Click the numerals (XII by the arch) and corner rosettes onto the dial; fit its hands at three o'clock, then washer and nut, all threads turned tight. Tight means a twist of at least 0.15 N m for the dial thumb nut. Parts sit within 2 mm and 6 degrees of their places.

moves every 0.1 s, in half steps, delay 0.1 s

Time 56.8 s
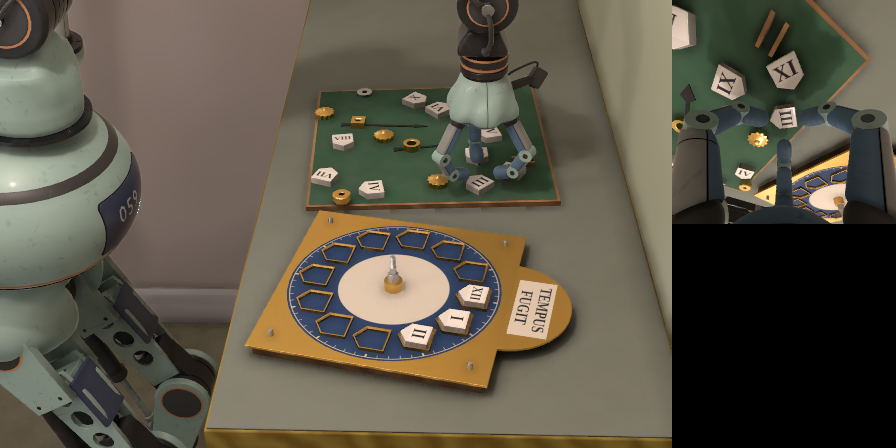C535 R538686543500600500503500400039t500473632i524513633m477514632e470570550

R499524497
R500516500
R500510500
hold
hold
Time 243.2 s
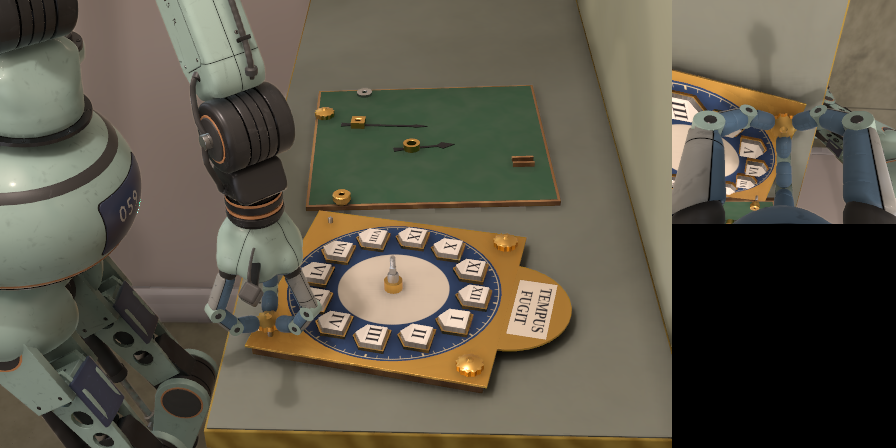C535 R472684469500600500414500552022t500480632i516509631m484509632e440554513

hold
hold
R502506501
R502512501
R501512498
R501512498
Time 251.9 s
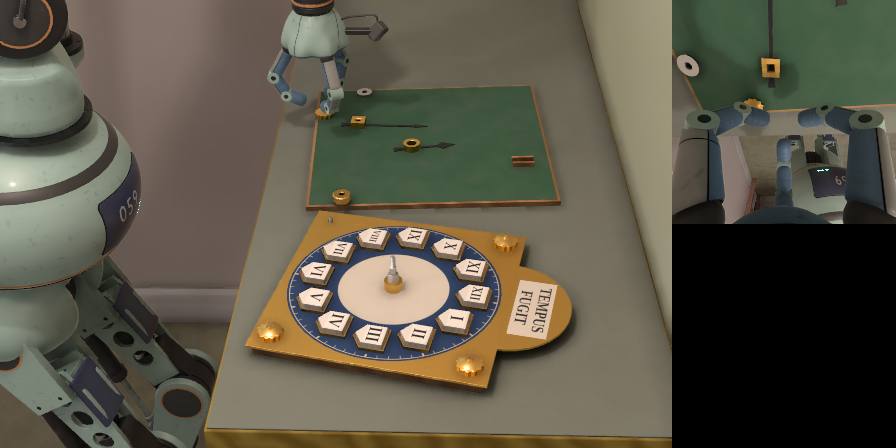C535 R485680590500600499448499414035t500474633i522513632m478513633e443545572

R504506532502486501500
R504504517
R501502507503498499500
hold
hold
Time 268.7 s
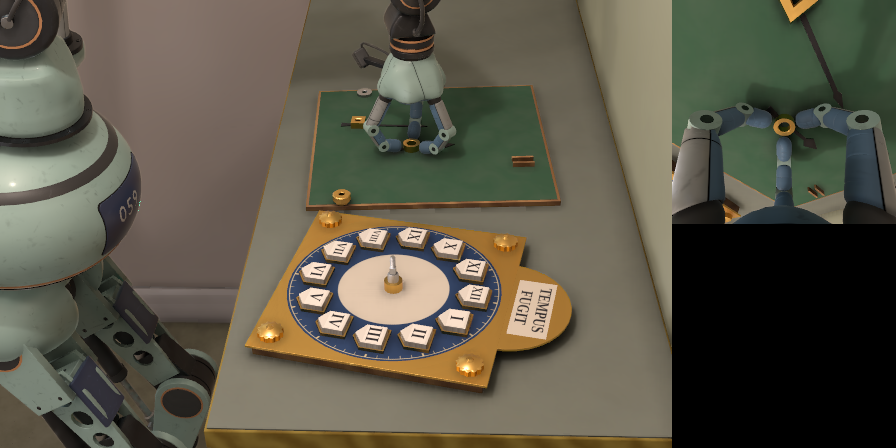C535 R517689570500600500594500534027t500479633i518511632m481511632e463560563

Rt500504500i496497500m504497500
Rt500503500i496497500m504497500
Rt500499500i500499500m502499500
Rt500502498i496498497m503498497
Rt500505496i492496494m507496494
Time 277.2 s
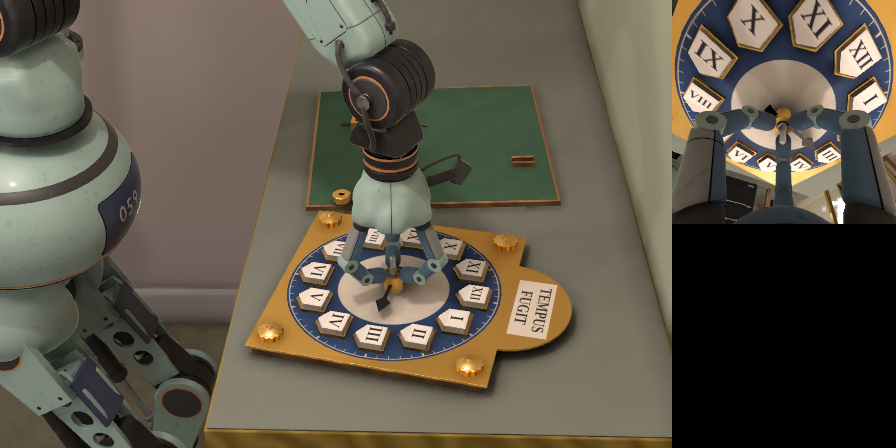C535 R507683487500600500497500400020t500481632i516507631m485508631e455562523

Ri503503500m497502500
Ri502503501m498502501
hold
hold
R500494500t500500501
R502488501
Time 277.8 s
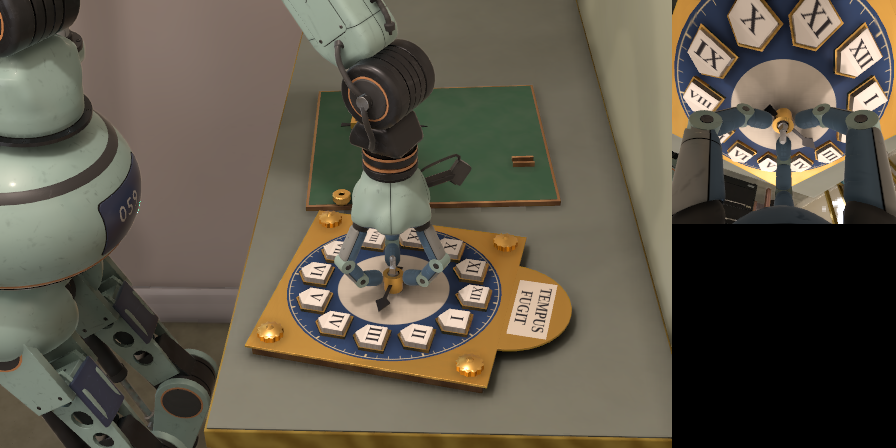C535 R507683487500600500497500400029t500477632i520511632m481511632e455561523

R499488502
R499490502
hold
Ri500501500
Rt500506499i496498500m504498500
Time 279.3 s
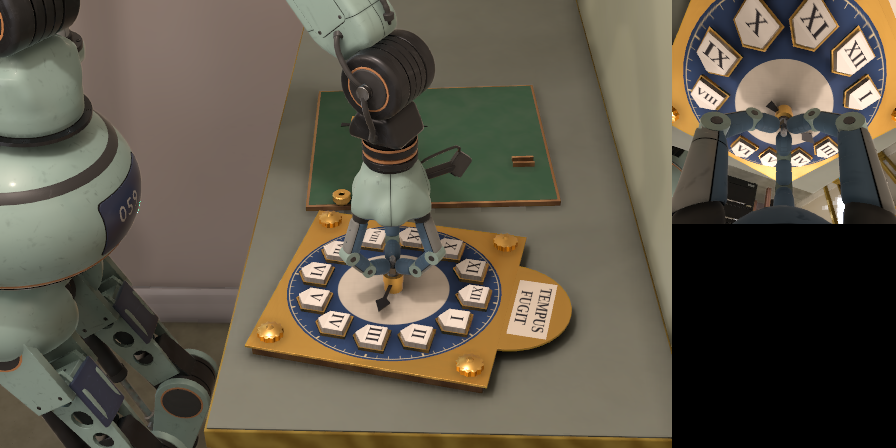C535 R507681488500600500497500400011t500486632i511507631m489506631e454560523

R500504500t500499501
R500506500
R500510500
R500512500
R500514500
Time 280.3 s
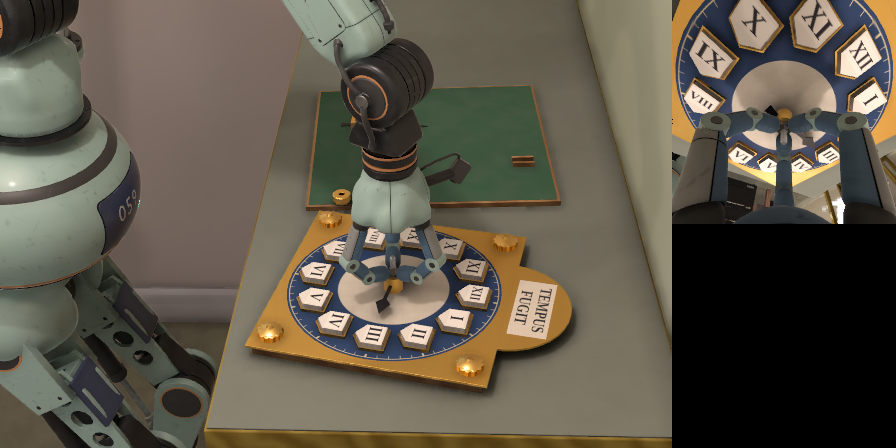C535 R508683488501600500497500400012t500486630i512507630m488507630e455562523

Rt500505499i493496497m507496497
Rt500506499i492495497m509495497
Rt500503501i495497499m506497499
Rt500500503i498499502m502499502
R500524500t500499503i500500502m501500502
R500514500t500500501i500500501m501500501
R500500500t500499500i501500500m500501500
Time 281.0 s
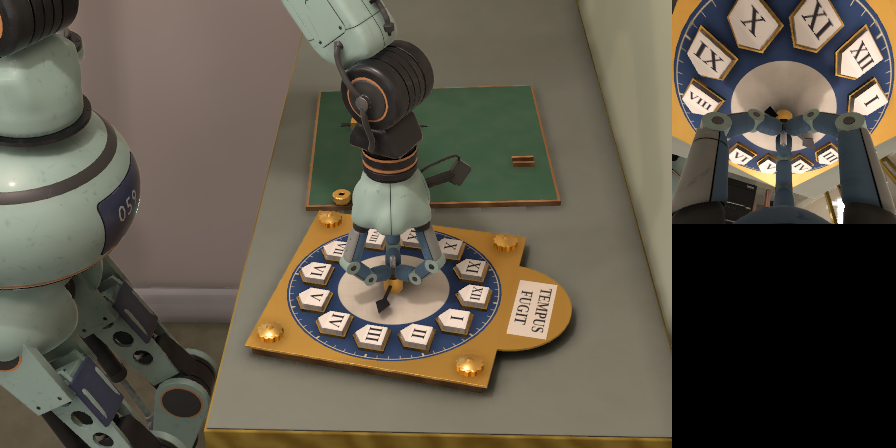C535 R508684488501600500497500400007t500488628i510505628m490506628e455562523

R500484500i501500500m499500500
R499466502
R499454508t500496501i504502501m497502501
R498456516t500490503i509506503m492505503
R498464532t500490503i509506503m491506503
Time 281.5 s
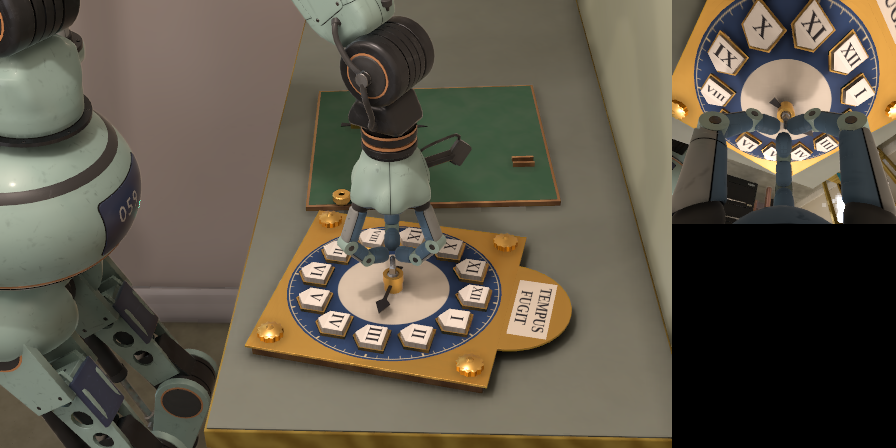C535 R507676489500600500497500400013t500485629i512507629m488507629e453558525

R495470550t500493503i507505503m493504503
R494478569500502500500t500496502m496502502
R492484583500504500500i502501501
R491490598m498501501
R492494607501504503500
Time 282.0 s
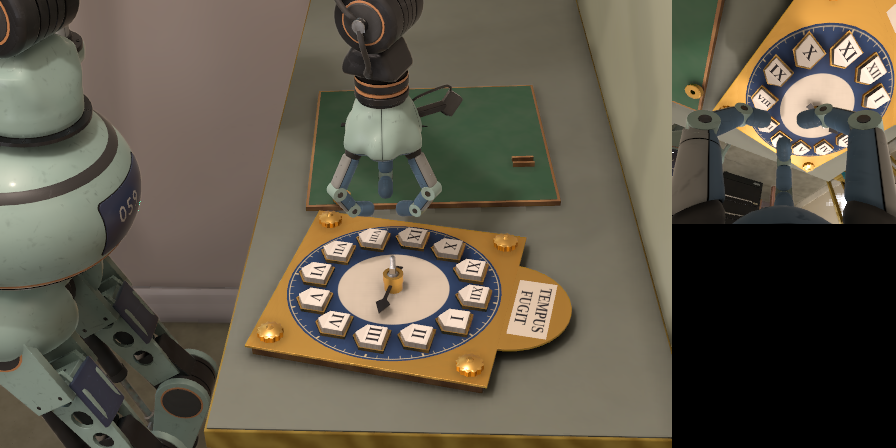C535 R506669509501600500495500400033t500475633i521512632m479512632e447549536

R490498610
R491502608500504500500
R490508610
R488512610502504501500
R490514610502504501500
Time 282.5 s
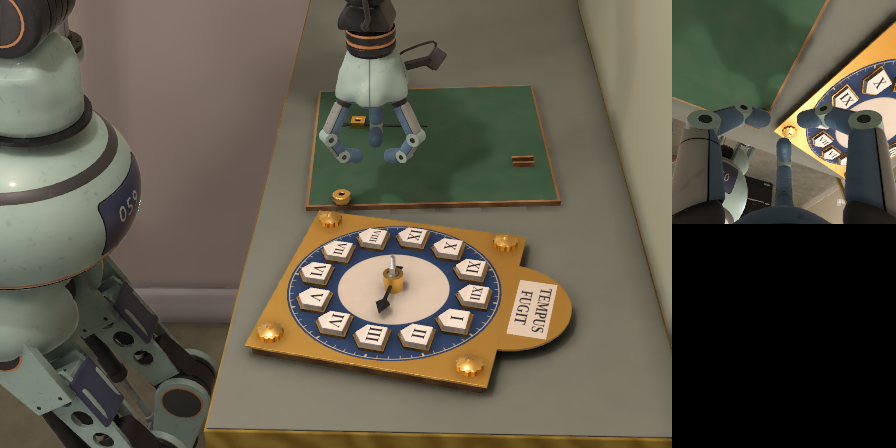C535 R503671539500600499491499400033t500475633i521512632m478512633e445545549

R492514611502504501500
R490516610502504501500
R490518610502504501500
R490518606
R490520600500502500500
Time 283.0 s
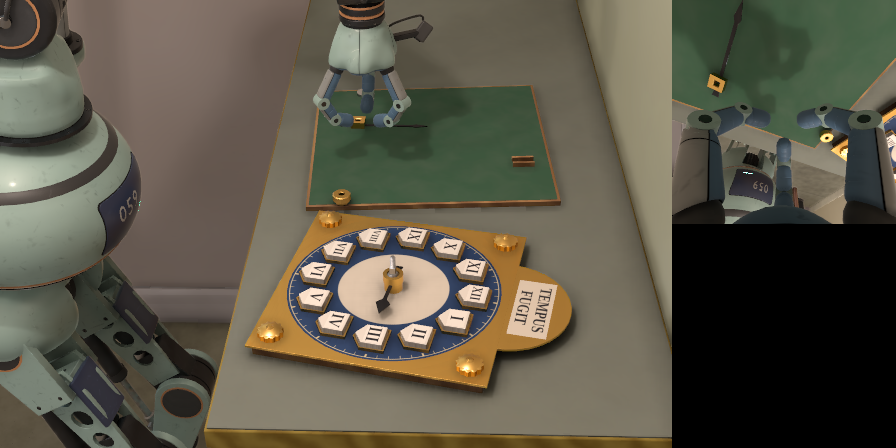C535 R500675569500600500488499401033t500475633i521512632m478512633e446546561

R492520589501504498500
R494518573
R495516556
R497514540
R498510521
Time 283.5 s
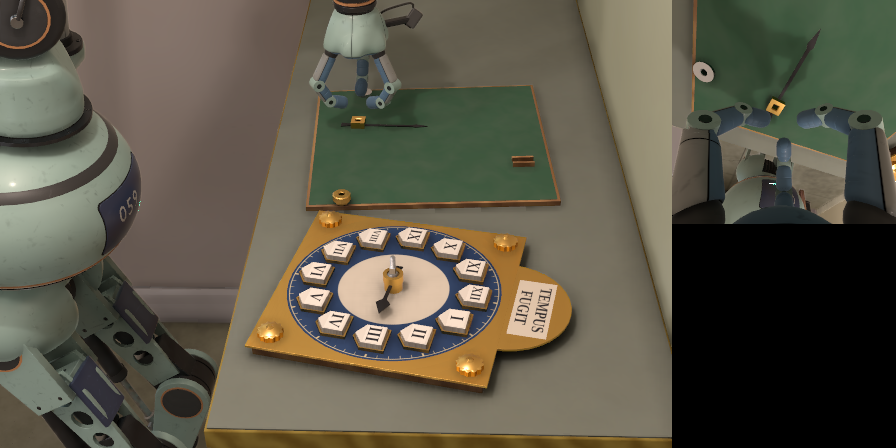C535 R499680588500600500486500401033t500475633i521512632m478512633e449549570

R499508508
hold
R500502500
hold
hold
R500500500
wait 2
R500510500
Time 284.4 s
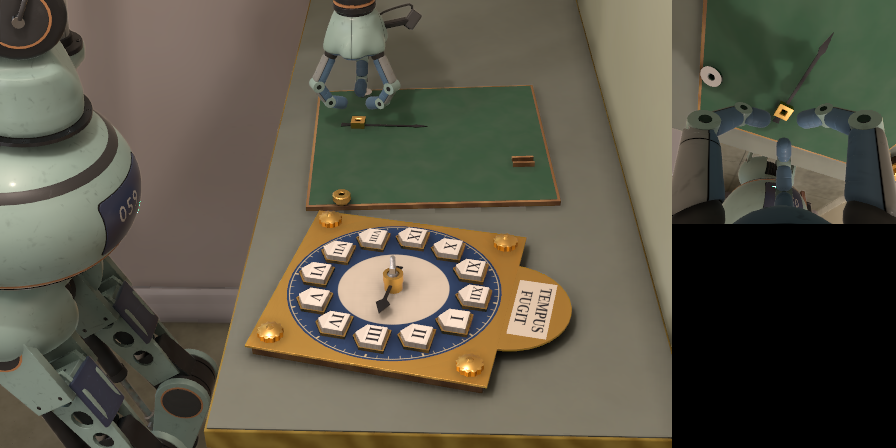C535 R499681589500600500486500401033t500475633i521512632m478512633e450549571

R500520500
R500526500
R500528500
R498526499
R498522499
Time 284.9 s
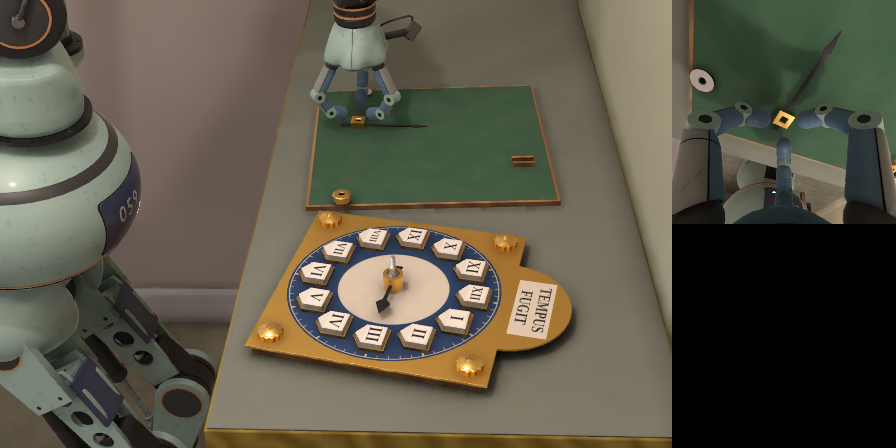C535 R499687589500600500486500401033t500475633i521512632m478512633e454553572

R499516502
R499510502
R500504500
hold
Rt500506500i496498501m505497500
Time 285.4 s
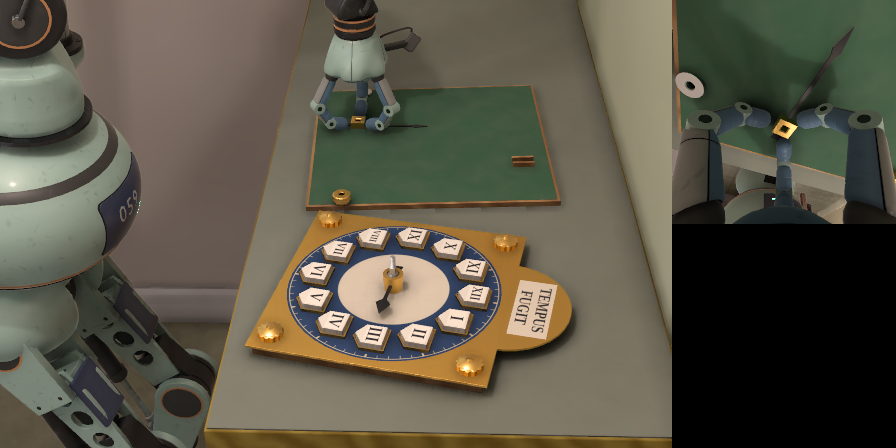C535 R499690589500600500486500401033t500475633i521512632m478512633e455554572

hold
Rt500505500i496498500
Rt500503500i495497500m505497500
Rt500503500m505497500
Rt500503500i500500499m500500499
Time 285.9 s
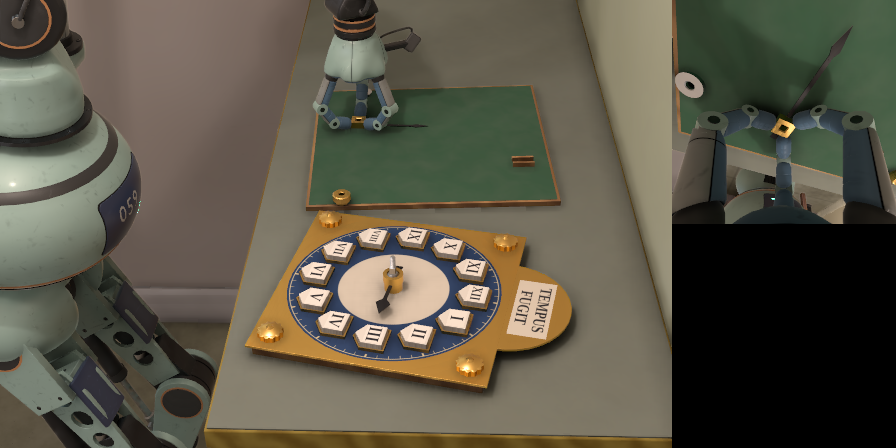C535 R499690589500600500486500401021t500482633i517509634m484509634e455554572

Rt500500499i497499498m503499498
Rt500502497i493497495m507497495
Rt500504496i490494494m510495494
Rt500505497i490495494m511495494
hold
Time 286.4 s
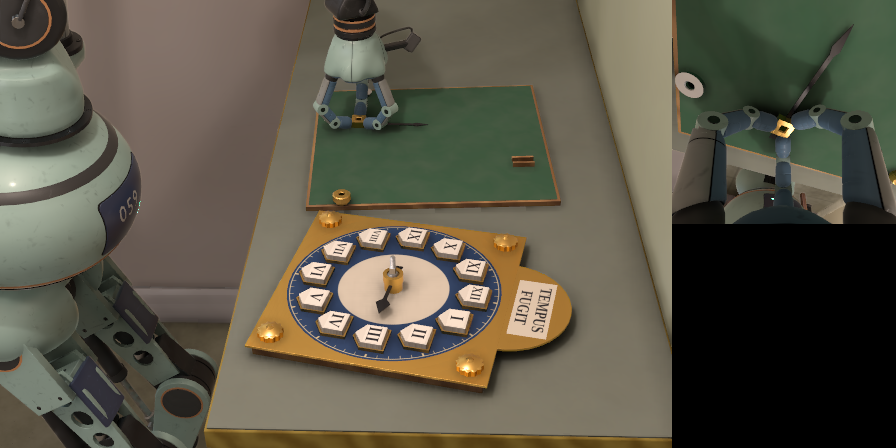C535 R499690589500600500486500401020t500483631i516508632m484508633e455554572

R500498500
R500492500
R500486500i489496494
R500484500
R500482500
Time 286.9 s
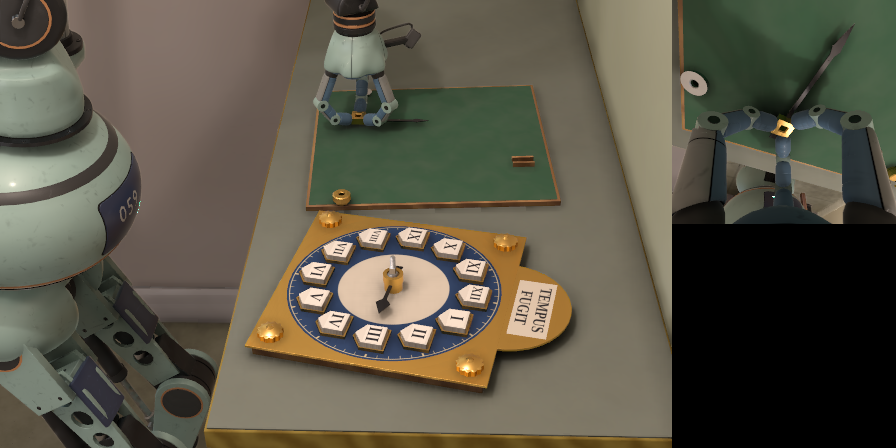C535 R499687589501600500486500401020t500483631i516508633m484508633e454553572

R500482500
R500486500
R500490500
hold
R500498500
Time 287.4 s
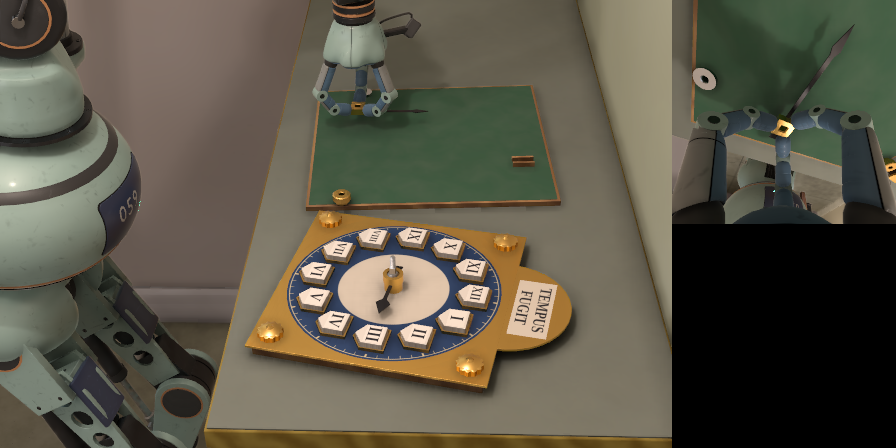C535 R499684589500600500486500401020t500483631i516508633m484508633e452551571

hold
Rt500504498m511496493
hold
R501496492
R502492484
R503486467500502500500
R502484451
R506480431500502500500
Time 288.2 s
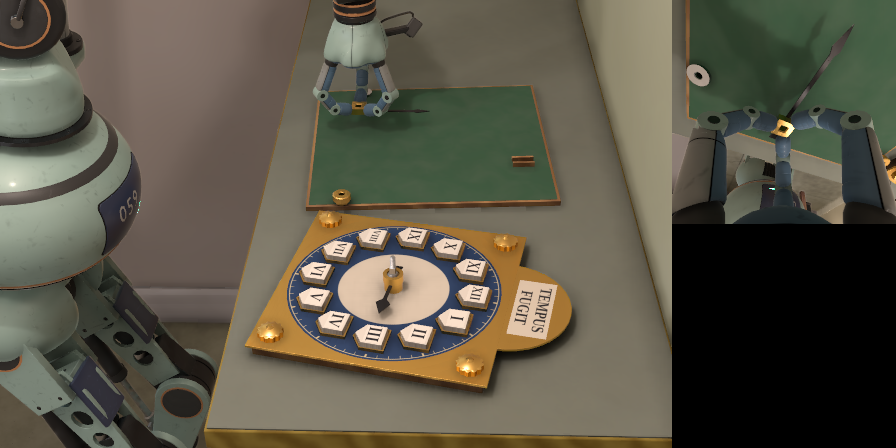C535 R499682584500600500485500401020t500483631i516508633m484508633e450549567

R508478417
R509476402499502502500
R510476394499504502500
R510476390500504500500i488497493m512497492
R510476390498504499500
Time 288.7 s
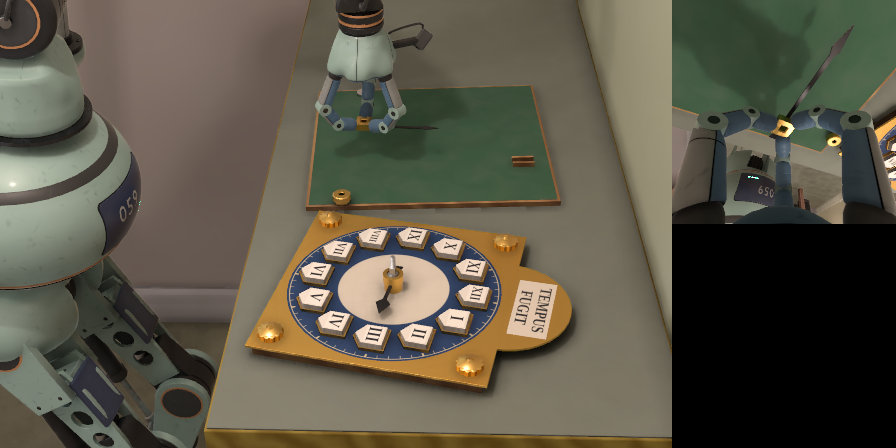C535 R501676559500600501483500401020t500483631i516508633m484508633e447546555

R510478390498504499500
R509480392500506500500
R510482390
R510486390497504501500t500503499
R510490390497504501500
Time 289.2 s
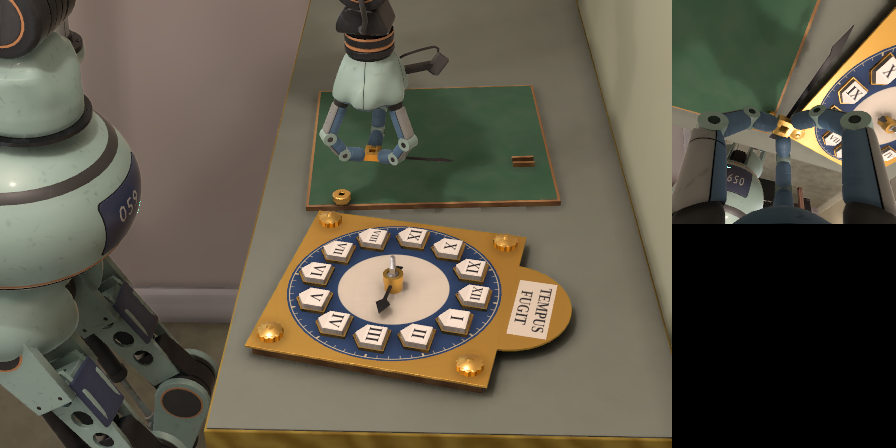C535 R504670528500600501479501402020t500483631i516509633m484508633e446546543

R510494390498504499500
R508500393498504499500
R509506398
R510510411498502499500
R506512425
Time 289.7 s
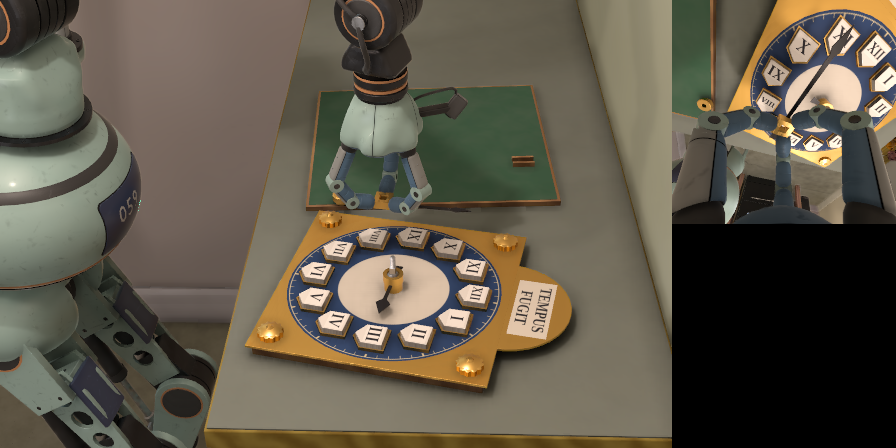C535 R506670499500600500476500403020t500483632i516509633m484508633e449552530

R505514444500502500500
R503514460
R503514477
R501512492
R498510499498500499500
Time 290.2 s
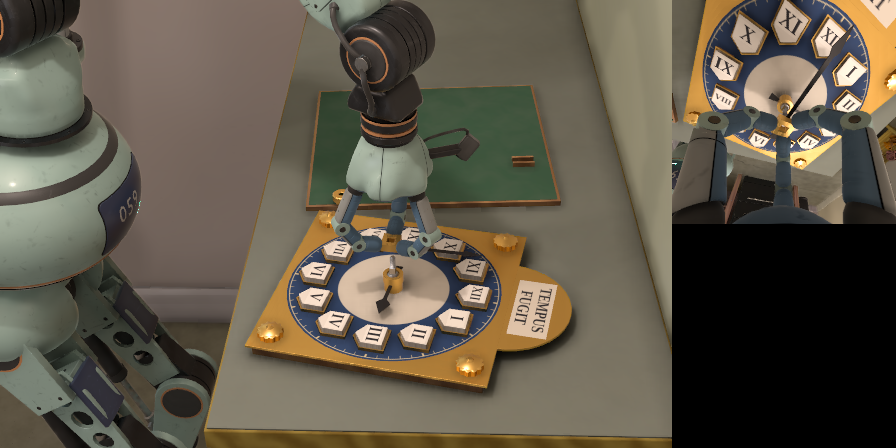C535 R507673487500600501475501403020t500483632i516509633m484508633e451557525

R498506499t500502499
R500504500
Ri488497493
hold
hold
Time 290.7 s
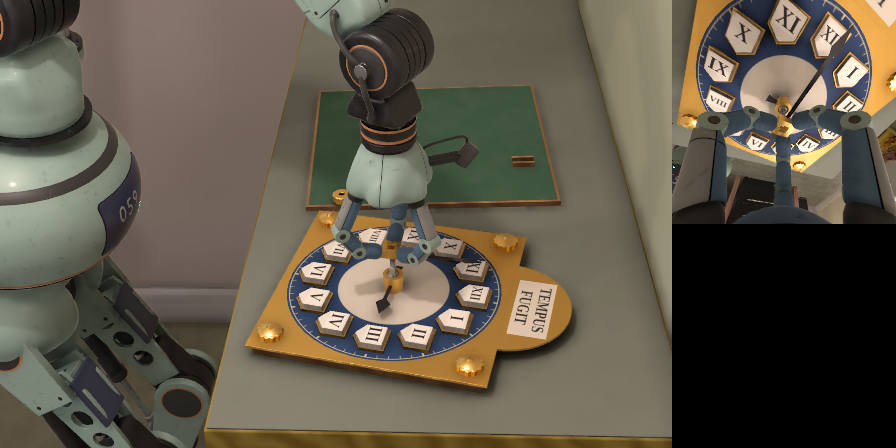C535 R507675487500600500475500403020t500483632i516509633m484508633e452557525

hold
R500502500500502500500
R500506500
R502508501
R502506501
R500506500m513497492
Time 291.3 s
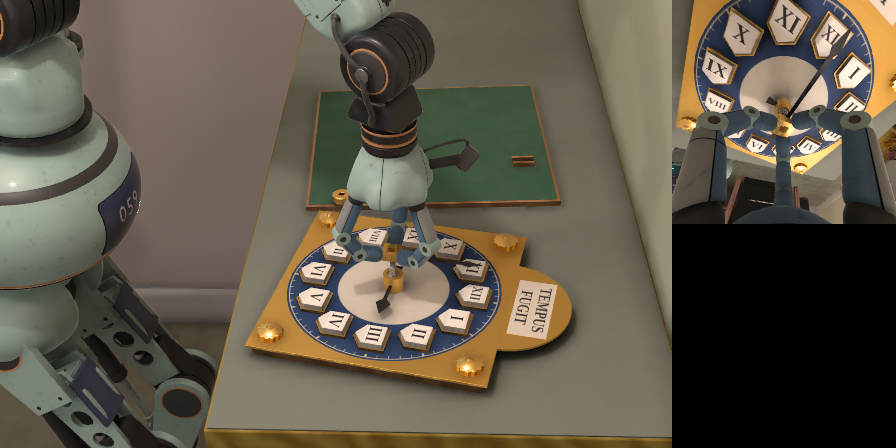C535 R507676488500600500474500403020t500483632i516509633m484508633e452558524

R500508500t500502500
R500510500
R500510500
R500512500
R500512500
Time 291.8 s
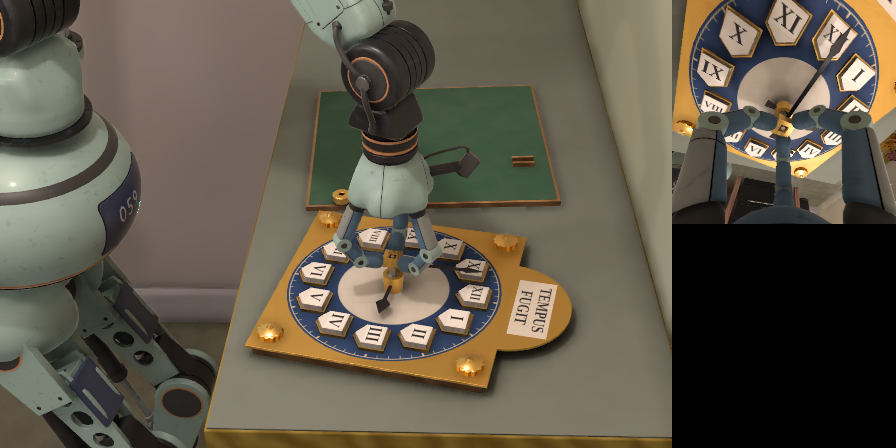C535 R507679488500600500474500403020t500483632i516509633m484508633e453559524

R500510500
R500508500
R500508500t500502499
R500510500i488498493
R500510500
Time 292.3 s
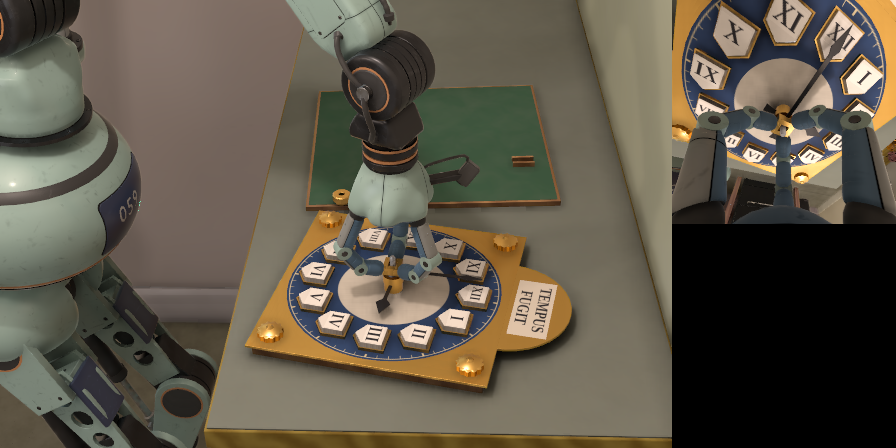C535 R507681487500600500474500403020t500483632i516509633m484508633e454561523

R500508500
R500506500
hold
hold
R500502500t500501500i494499497m507498497
R500500500t500501500i499500500m501500500
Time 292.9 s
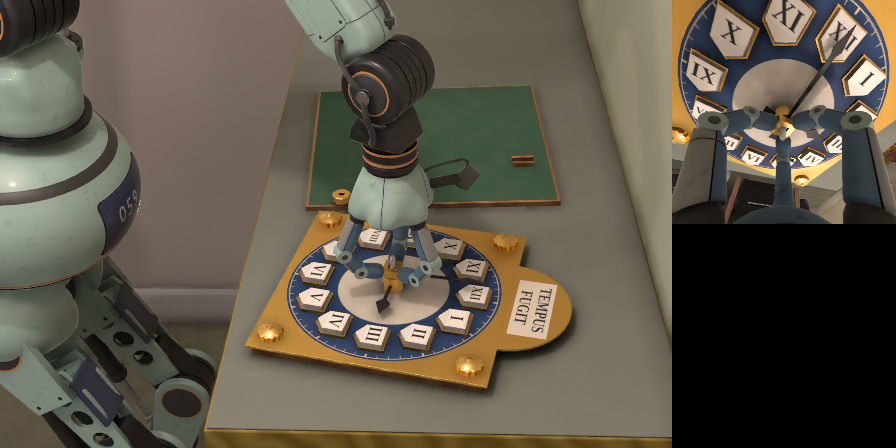C535 R507682487500600500474500403020t500483632i516509632m484508632e455561523

Rt500498500i502501500m498501500
Rt500495500i504502500m496502500
Rt500495500i504503500m496503500
Ri503502500m497502500
Rt500498500i501501500
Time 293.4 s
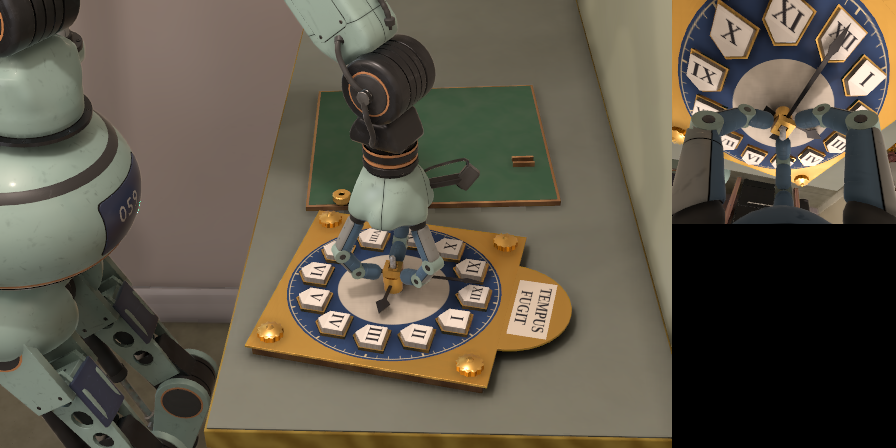C535 R507682487500600500474500403030t500478632i520511633m480511633e455561523

Rm499501500
R500492500m500501500
R500480500
R499470504
R500464511
R498464525
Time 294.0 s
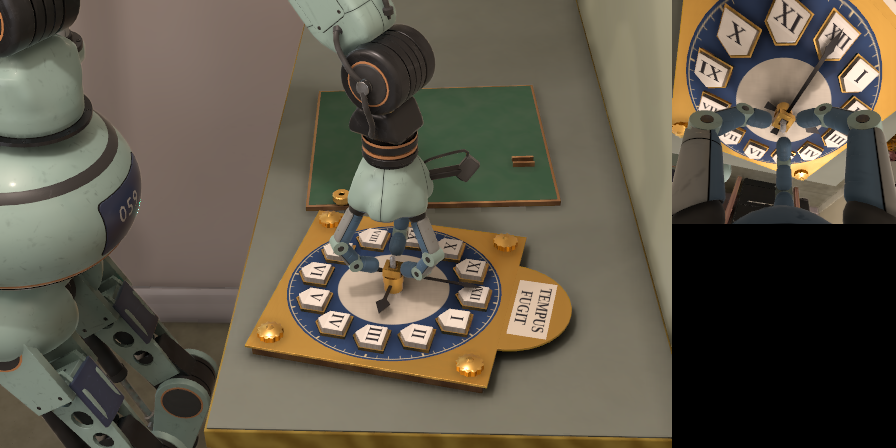C535 R507677488500600500474500403031t500477632i521512633m479512633e452558525

R499468540
R498474559
R497478577
R495484593500498500500
R495490604
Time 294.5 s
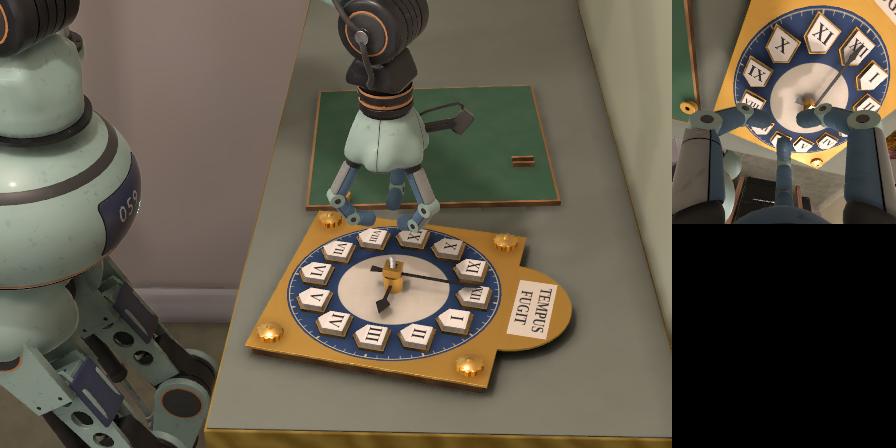C535 R507670503500600500475500403031t500477632i521512633m479512633e448550535

R495492610
R495496610502498501500
R495500610
R495504610502498501500
R495508610
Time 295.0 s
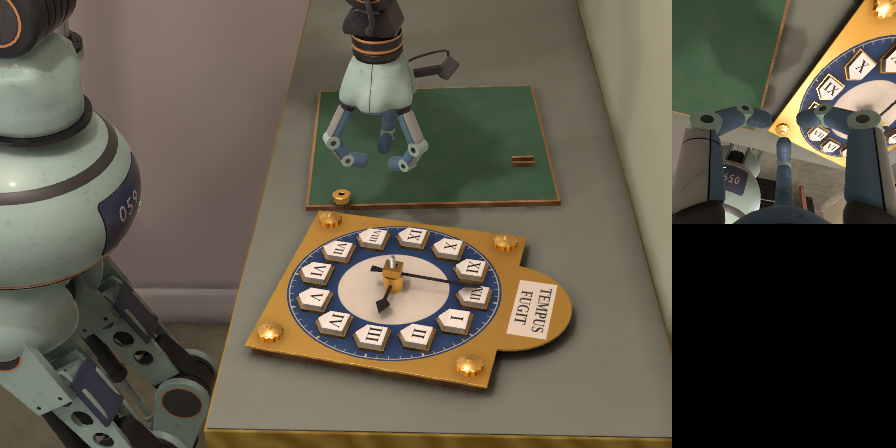C535 R505669533500600500476500403031t500477632i521512633m479512633e445545548

R495510610500496500500
R495510610
R495512610502498501500
R495514610502498501500
R495516608
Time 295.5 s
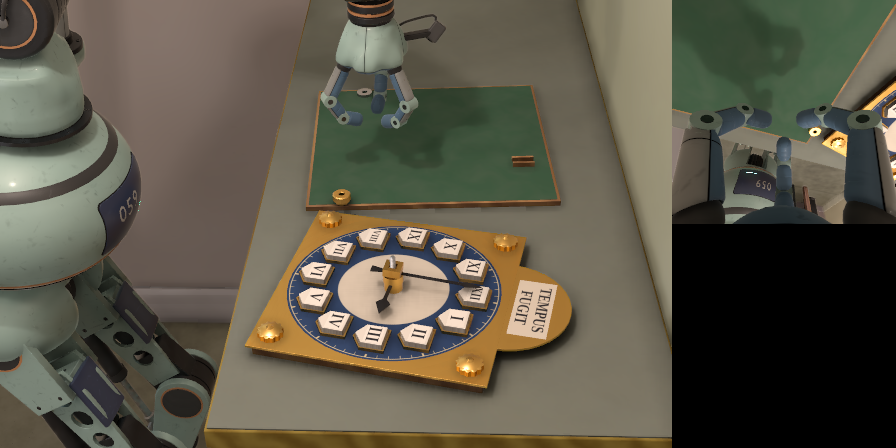C535 R504672563500600499479499402031t500477632i521512633m479512633e446545560

R495518610502498501500
R494518612502496501500
R495516610
R494518605
R496516595
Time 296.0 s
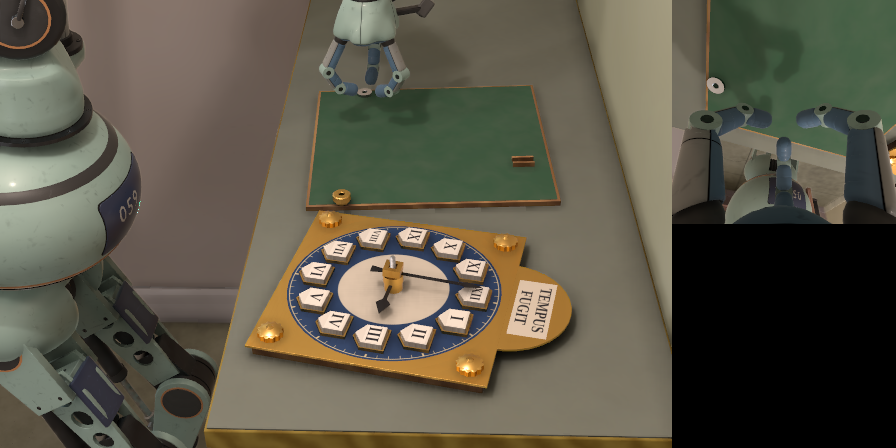C535 R502676594500600499481499402031t500477632i521512633m479512633e450550574

R497516583
R497514566501498498500
R498512549
R498510532
R498508514502500501500
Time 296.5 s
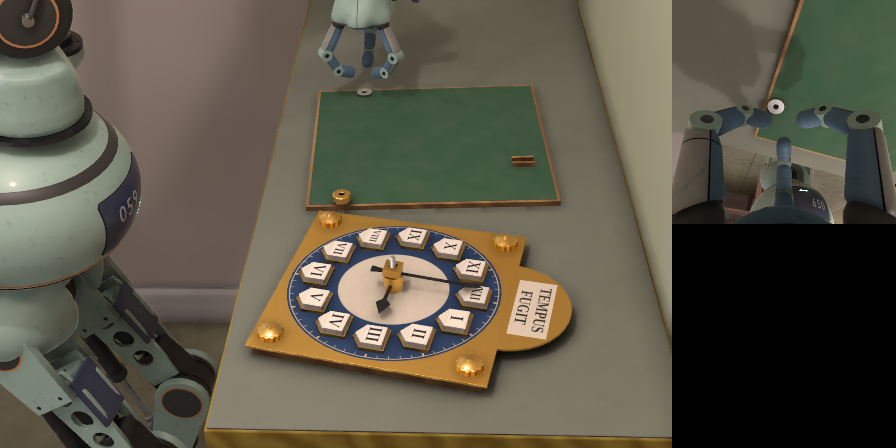C535 R501680612500600499481499402031t500477632i521512633m479512633e452554582

R500504504
R502502501
hold
hold
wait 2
R498508499
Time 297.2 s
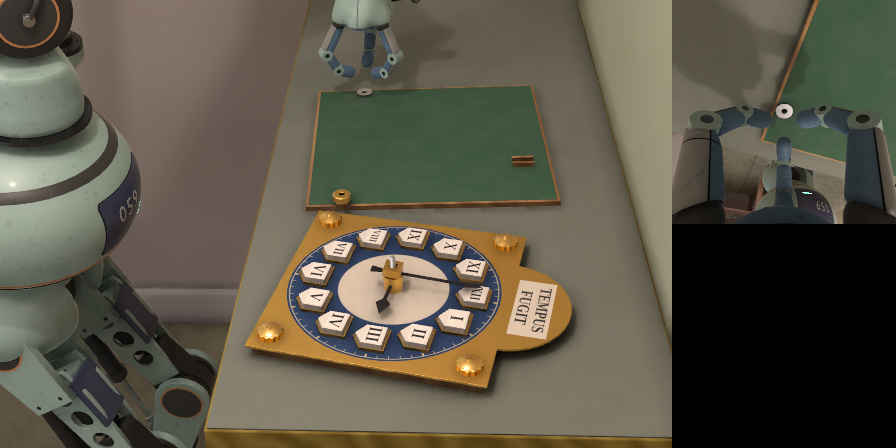C535 R501681614500600500481500402031t500477632i521512633m479512633e452555583

R498518499
R500524500
R500524500
R500526500
R500522500
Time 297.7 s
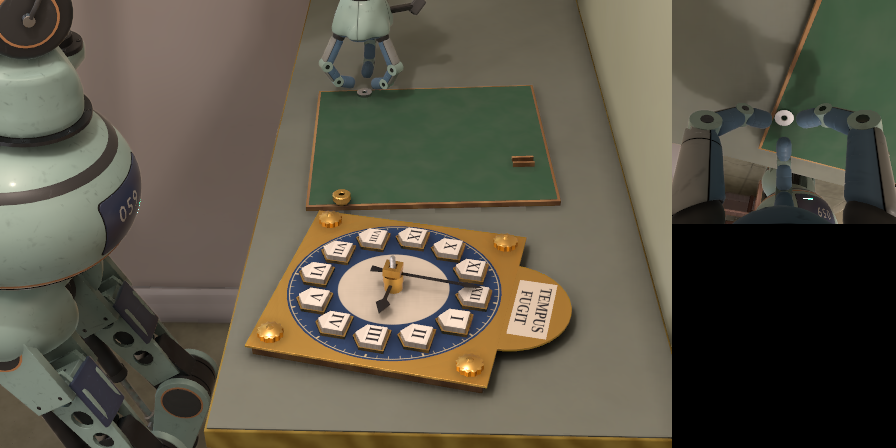C535 R501687613500600500482500402031t500477632i521512633m479512633e455558584

R500516500
R500510500500498500500
hold
hold
Rt500505500i496498500m504497500
hold
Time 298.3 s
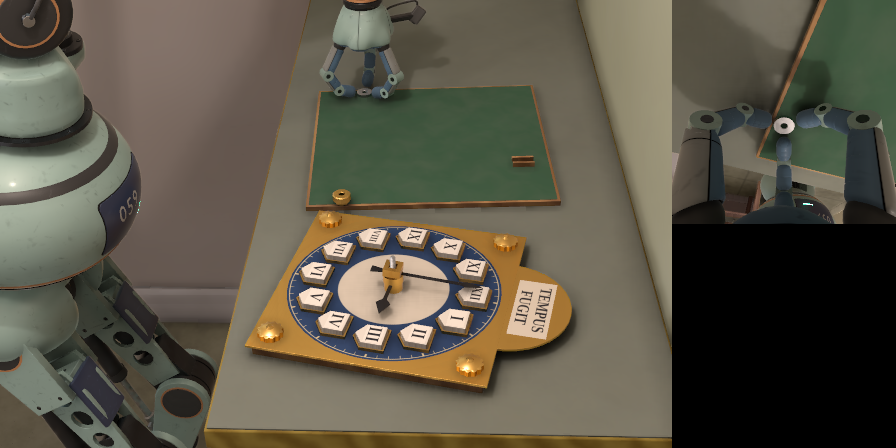C535 R501689613500600500482500402031t500477632i520512633m480512633e456559585

Rt500504500i496498500m504498500
Rt500503500i496498500m505498500
Rt500503500i496498500m505498500
Rt500503500i496498500m505497500
Rt500499500i499500500m501499500
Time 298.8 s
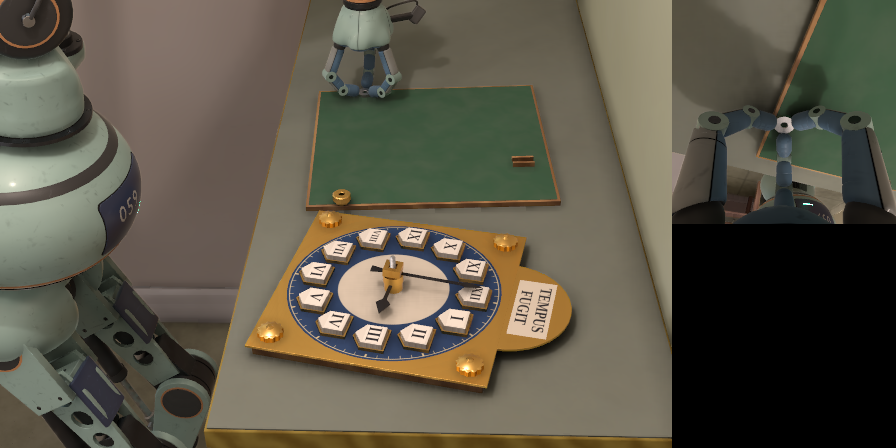C535 R501689613500600500482500402018t500483633i515509633m486508633e456559585

Rt500502498i496498497m504497496
Rt500505496i492495494m508495493
Rt500507495i490494492m510494492
hold
R500496500t500507496
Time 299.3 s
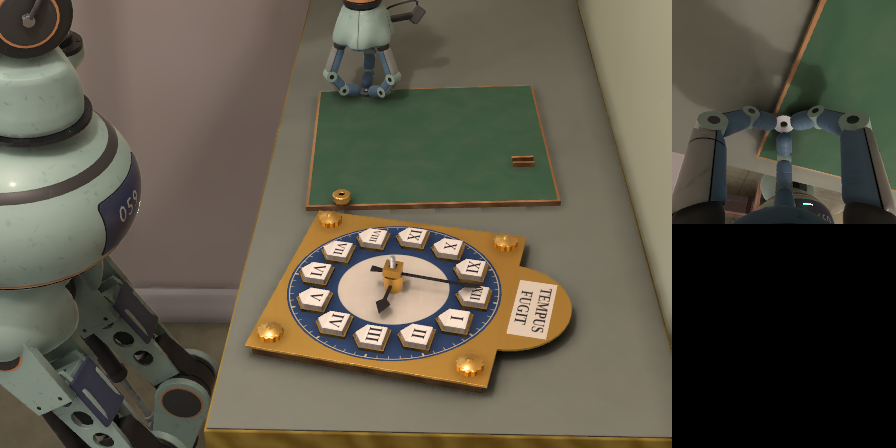C535 R501689613500600500482500402017t500483632i515508633m487508632e456559585

R500492500
R500488500
R500484500
R500482500
R500482500
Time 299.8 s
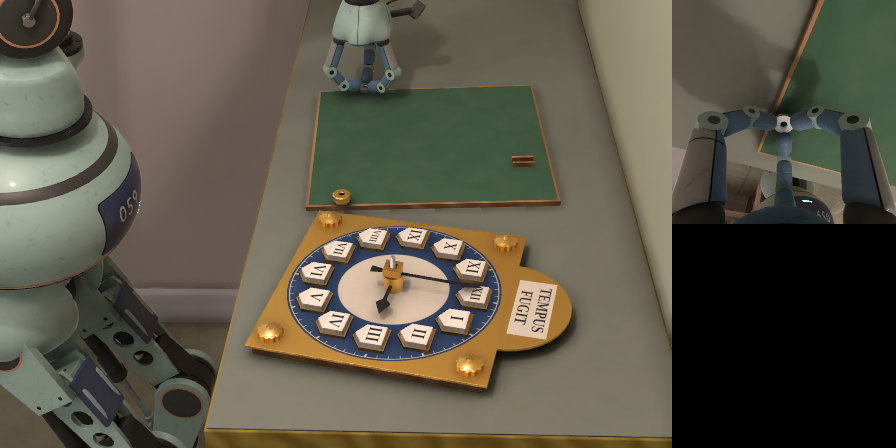C535 R501686613500600500482500402017t500483632i515508633m487508632e454557584

R500486500
R500490500
hold
hold
hold
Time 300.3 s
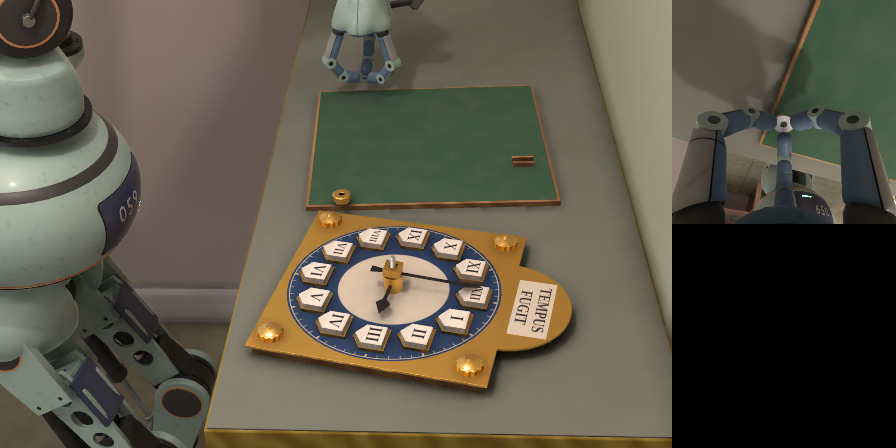C535 R501684613500600500482500402017t500483632i515508633m487508632e453556583

R501498492
R500496483i489495493m509494494
R500494468
R502494451
R504492431
R504490415
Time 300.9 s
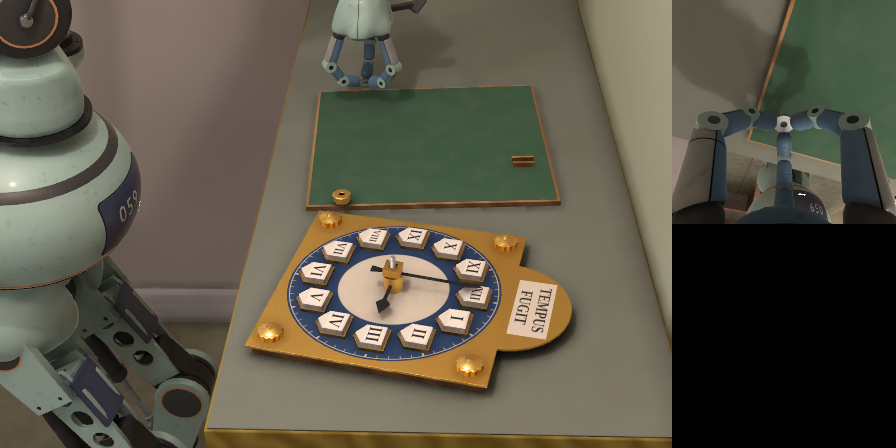C535 R502682605500600500482500402017t500483632i515508633m487508633e453553578

R505488401
R504488394
R505488392
R505490390
R505488390
